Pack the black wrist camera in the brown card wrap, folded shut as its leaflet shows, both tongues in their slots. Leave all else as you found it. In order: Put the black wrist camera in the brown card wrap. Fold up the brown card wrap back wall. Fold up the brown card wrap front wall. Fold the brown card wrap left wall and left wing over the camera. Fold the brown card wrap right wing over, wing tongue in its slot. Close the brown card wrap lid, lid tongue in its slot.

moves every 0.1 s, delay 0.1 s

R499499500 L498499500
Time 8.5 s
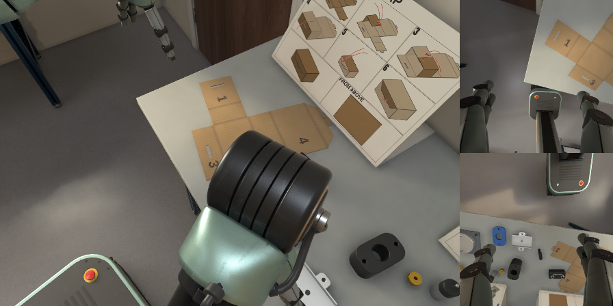C559 R504615278500600500432500573126t500425646i512574647m488574647e459584218 L453623400500600500568500427126t500575645i512426647m488426647e390574352

B504500499
B513499495
B526498491
B538497487
B546496484
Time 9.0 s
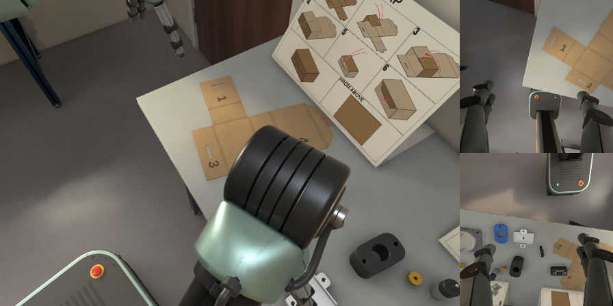C559 R511615280500600500433500575126t500425646i512574647m488574647e466585223 L463622404500600500567500425126t500575645i512426647m488426647e400574359

R502501502 L503502502 B552495482
B552495482
B550495482
B544496484
B535497487
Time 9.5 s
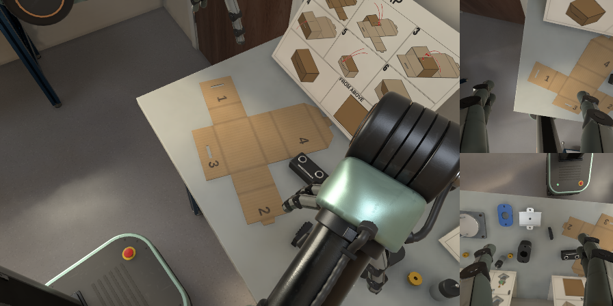C559 R535616288500600500439500579126t500425646i512574647m488574647e484584232 L496623415499600500561500421126t500575645i512426647m488426647e427574372

B525498491
B513499496
hold
hold
hold
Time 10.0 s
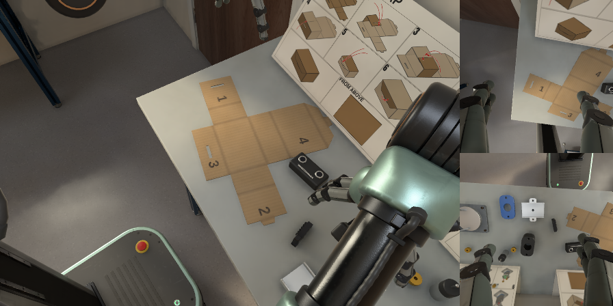C559 R540615289500600500440500580126t500425646i512574647m488574647e489584234 L502623416500600500560500420126t500575645i512426647m488426647e434575375

hold
hold
hold
hold
hold
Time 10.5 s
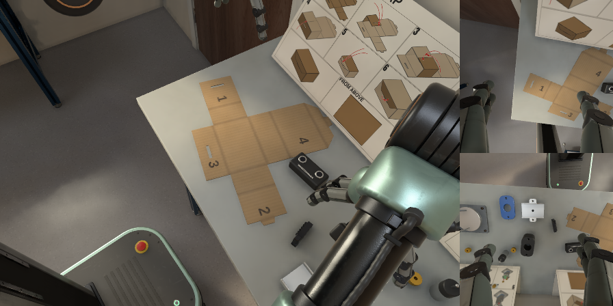C559 R541616289500600500440500580126t500425646i512574647m488574647e489584235 L503623417500600500560500420126t500575645i512426647m488426647e435574376

hold
R492503506503510503500t500501500i500499500m500499500 L497501495497501498500t500498500i500502500m500502500
R486510514506521506500t500510500i500490500m500490500 L498505491494502496500t500490500i500510500m500510500
R481515521509530509500t500512500i500488500m500488500 L497508487491503494500t500488500i500512500m500512500
R476517525511537511500t500511499i500489499m500489499 L497509484489503493500t500489500i500511500m500511500
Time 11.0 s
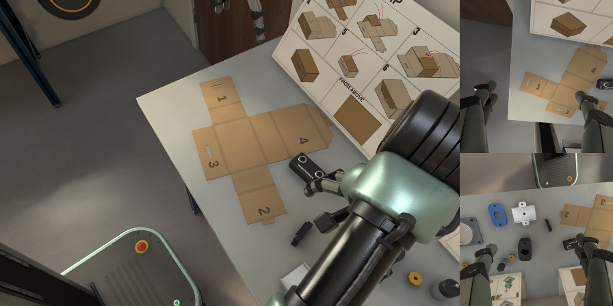C559 R535620295493599509465489593114t500433646i512565647m488565647e486586235 L502625412505600491558490419115t500567646i512435647m488435647e432577375

R473518526511540512500t500508499i500490499m500490499 L496509482488503493500t500492500i500511500m500511500
R472520527512541513500t500506500i500489500m500489500 L496509481488504492500t500494500i500504500m500504500
R473520527511541515500t500506500i500488500m500488500 L496510481488504492500t500495500i500504500m500504500
R473520527510539517500t500506500i500495500m500495500 L496510482488504492500t500498500i500500499m500500499
R472521529510538521500t500507500i500495500m500495500 L497511482487504492500t500499501i500506500m500506500
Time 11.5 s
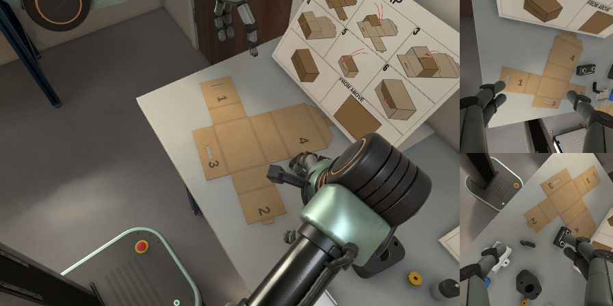C559 R521631311485591538543471586088t500444646i512550647m488550647e473591234 L501631402517594469549465420096t500557646i512444647m488444647e425582376

R472521529509536524500t500508500i500496500m500496500 L497511482487504492500t500501500i500502500m500502500
R472522528509535526500t500499500i500497500m500497500 L497511482488503492500t500497499i500502500m500502500
R473521527509532525500t500507501i500490500m500490500 L497510482489503492500t500491500i500507501m500507501
R477517522508527521500t500503500i500499500m500499500 L497508484490503494500t500498499i500501500m500501500
R482513517506521516500t500504500 L497506488492503495500t500495500i500505500m500505500
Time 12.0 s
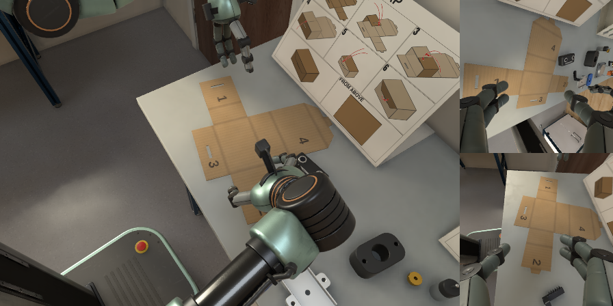C559 R507642326479574564592494538073t500452646i512543647m488543647e457595239 L500637392526581448537442428085t500552646i512450647m488450647e420585377

R490506509503512509500t500501499i500503500m500503500 L498503494t500503499i500497499m500497499
Lt500502500
hold
hold
hold
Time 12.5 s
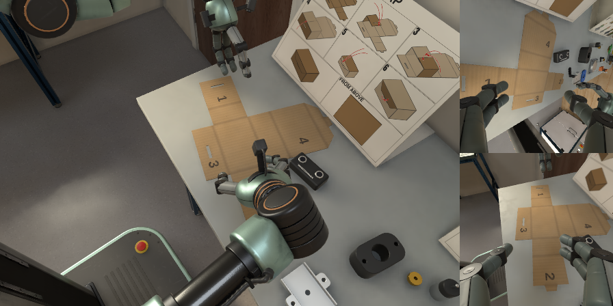C559 R505644329480571568596500528075t500453645i512545647m488545647e454595240 L500638390527579445535439429090t500554646i512447646m488447646e419585377

hold
L498498499
R498499499 L498498499
hold
hold
hold
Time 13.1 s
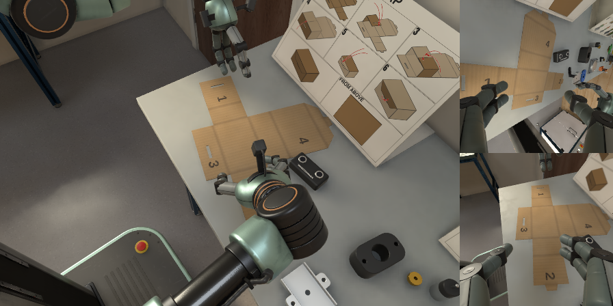C559 R504644329480571568596500528075t500453645i512545647m488545647e454595239 L500637390527579445535439429090t500554646i512447646m488447646e419585376

R499501500 L499501500
R499507500e501509501 L499507500e501508501
R499516500e501518501 L499516500e501517501
R499522500e500522501 L499522500e501521501
R499525500e500522502 L499525500e501520502
R499523500e500521502 L499522499e501520501
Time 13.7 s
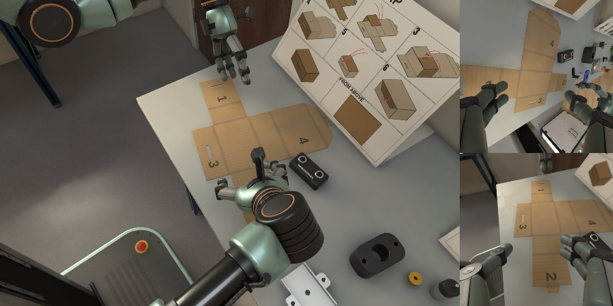C559 R504652329480571568596500528075t500453645i512545647m488545647e454603240 L500646390527579445535439429090t500554646i512447646m488447646e419594377

R499519499e501520501 L499519499e501519501
R499515499e501520500 L499515499e501519501
R499508499e501516499 L499508500e500516501
hold
hold
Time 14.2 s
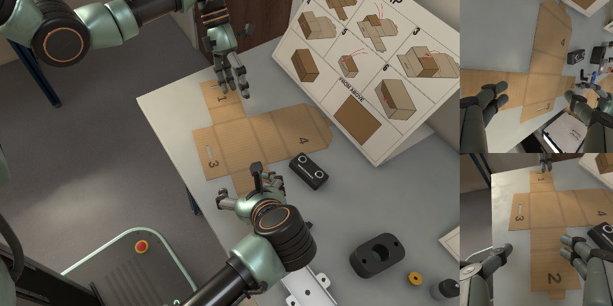C559 R504660329480571568596500528075t500453645i512545647m488545647e454612239 L500654390527579445535439429090t500554646i512447646m488447646e419602377

hold
hold
R501509501 L500510500499500500500
R502518502 L501519500
R501518502 L500518500
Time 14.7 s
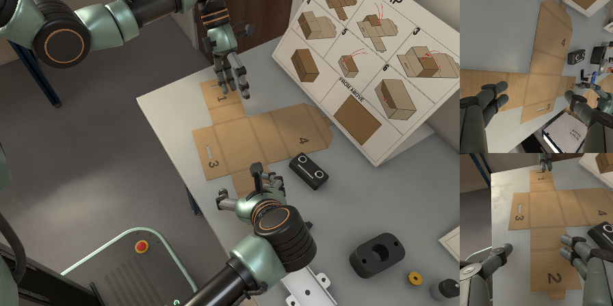C559 R505663329480571568596500528075t500453645i512545647m488545647e454612241 L500657390527579444535438430090t500554646i512447646m488447646e420601378

R500512500500499499500 L499512500
R499508499 L499508500
R498505499 L498505499
R497505498 L495505497500499500500
R496505496499498501500 L491504495500497500500i500497501m500498501
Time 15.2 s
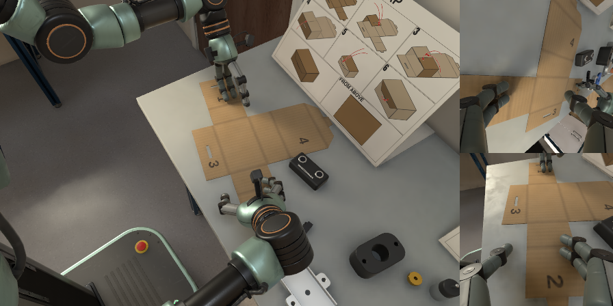C559 R505668329481570568596498529075t500453645i512545647m488546646e454612242 L500662390528579445535438429088t500554646i512449646m488449646e419601378

R495504494499496502500 L485503492499496500500m500497501
R493504491499495502500 L481503490499495501500i500495501m500495501
R491504490498495502500 L478503488499494501500m500494500
R490504489498495502500m500494501 L477503487499494501500i500493500m500493500
R489504489498494502500m500491501 L476503487498494501500m500492500
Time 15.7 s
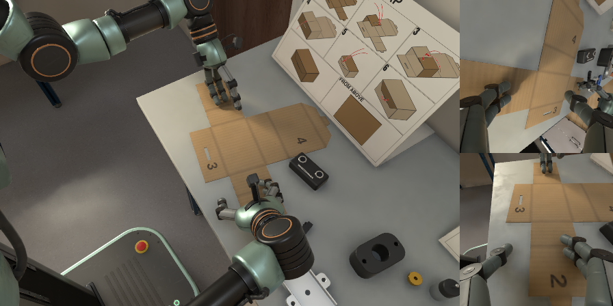C559 R502668327476570567593498536078t500453645i512545647m488552646e455612240 L493662387533579448541439432087t500554646i512450647m488451647e408609370

R489504490498494502500m500490501 L476503488498494500500i500492499
R490504490498494502500m500488501 L476504489499494500500m500492499
R489503490498494503500m500487501 L475504488499494501500i500492499m500492499
R489503490498494503500m500486501 L476504488498494501500i500492499m500491499
R490504491498494502500m500486500 L477504488498494501500i500491499m500490499
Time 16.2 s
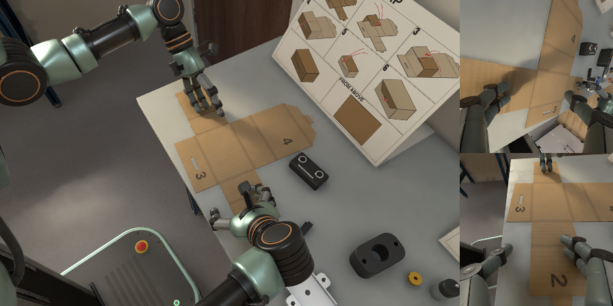C559 R498668323468570564588497547077t500453645i512545647m488550647e455611238 L482661381538579452548439437088t500554646i512449647m488449647e394613361

R491504492498495502500m500487500 L480504490499495501500
R492503493498496502500m500487500 L483503491499496501500
R494497495 L488498494m500490499
R497489498 L494491497i500492499
R504480503m500497500 L500484500498499499500
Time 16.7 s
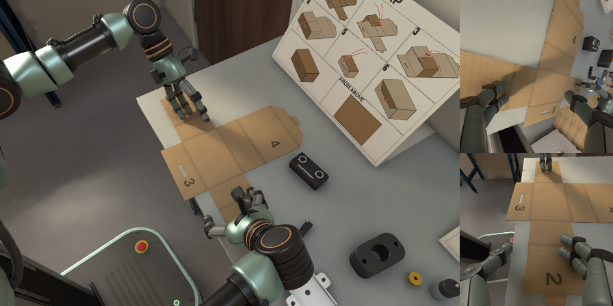C559 R495667320464571560585498553071t500453645i512545647m488538647e455611236 L474660377541579454552439441094t500554646i512443647m488443647e387614356

R511475506m500506500 L505481504498499498500i500502500m500502500
R521475510500499501500m500509500 L512482511497500496500i500505500m500506500
R531477513500498501500 L521484517495500493500i500506501m500507501
R541487516500497500500 L528487521494499492500
R547498516500496500500 L530490523494499491500m500502500
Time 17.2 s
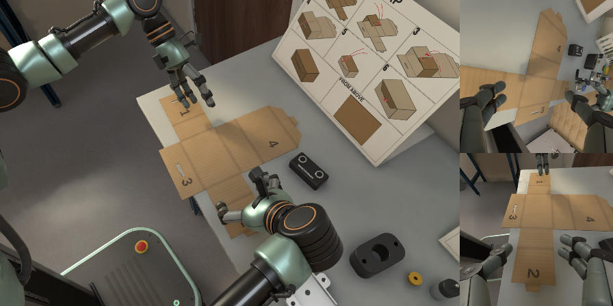C559 R506655325462571559584500554074t500453645i512545647m488544647e469611243 L482651383547573450548431445092t500554646i512445646m488445647e392613366

R550502516500495500500 L530489524493499490500i500501500
R549503515500496500500 L529489523493499491500
R549503516500496499500 L529490523494499491500
R545503515499496499500 L527491521495498491500
R539502512499497499500 L524491518495498493500
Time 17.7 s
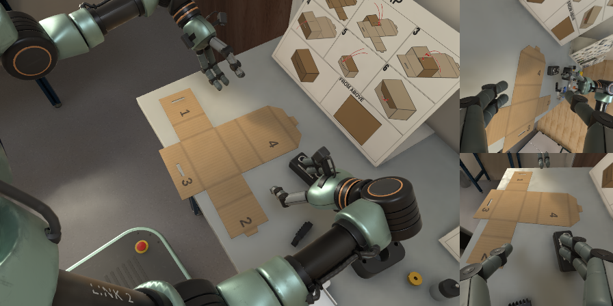C559 R534657334456570556579500561075t500453645i512545647m488545647e493604263 L499646395559557442536418456091t500554646i512447647m488447646e403607380

R531502509500498499500 L519493514496499494500
R517501505500499499500 L510495508
R505499501
hold
hold
